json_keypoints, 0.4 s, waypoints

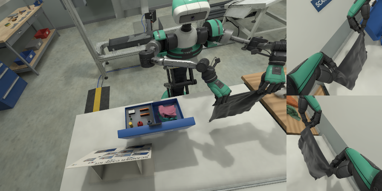R 609 5 1161, 13 8 -99, 82 55 15, 0, tips 14 38 124, 21 50 125, 4 49 126, -13 47 121, -27 49 109. L 597 226 1161, 13 -8 -99, -87 47 -15, 0, tips 16 -40 123, 21 -54 125, 4 -55 125, -12 -51 121, -28 -52 109. Base. Camera 974 -364 1781, -62 -4 -78, 12 98 -14
{"right": {"points": [593.3, -4.9, 1279.3, 600.7, -0.6, 1159.2, 617.1, 10.5, 1162.2], "thumb": [13.7, 38.0, 124.2], "index": [21.2, 49.9, 125.4], "middle": [4.5, 49.2, 126.1], "ring": [-12.8, 47.2, 121.3], "little": [-27.3, 49.3, 109.5]}, "left": {"points": [581.2, 235.1, 1279.9, 588.2, 230.3, 1159.8, 605.6, 220.9, 1162.9], "thumb": [15.9, -40.3, 122.7], "index": [20.8, -54.4, 124.7], "middle": [4.2, -54.7, 124.7], "ring": [-12.2, -50.6, 121.5], "little": [-27.6, -52.4, 109.1]}, "base": [0.0, 0.0, 0.000]}

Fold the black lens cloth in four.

{"right": {"points": [628.5, -10.0, 1273.4, 643.2, -1.5, 1154.2, 659.4, 9.4, 1158.6], "thumb": [16.1, 52.4, 119.3], "index": [20.5, 39.3, 121.4], "middle": [4.3, 43.9, 123.5], "little": [-27.2, 49.3, 109.5]}, "left": {"points": [615.6, 238.1, 1273.1, 630.9, 229.9, 1153.9, 648.1, 220.7, 1158.5], "thumb": [16.6, -49.2, 119.5], "index": [20.3, -48.4, 122.5], "middle": [4.7, -52.2, 123.5], "ring": [-12.2, -50.5, 121.5]}, "base": [-0.2, 0.1, 0.000]}
